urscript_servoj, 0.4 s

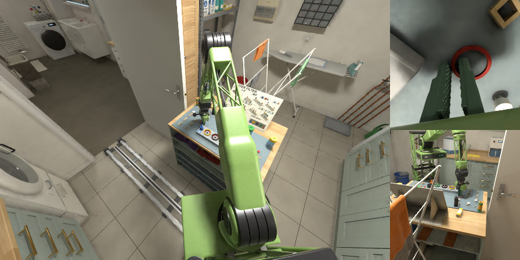R joints 0 60 106 0 13 77, 834 -6 845, 0 0 -100, 98 22 0, 14. Torso joints 842. Base. Head -8 50. Camera 16 184 1759, 64 -9 -77, -14 -99 0
servoj([0.0071, 1.0528, 1.8551, -0.0011, 0.2331, 1.3470])
rq_move(221)
set_torso([0.842])
set_base([0.000, 0.000, 0.0000])
set_head([-0.1387, 0.8715])

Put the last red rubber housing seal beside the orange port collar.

servoj([0.0071, 1.0550, 1.8548, -0.0002, 0.2316, 1.3459])
rq_move(239)
set_base([0.000, 0.000, 0.0001])
set_head([-0.1365, 0.8718])
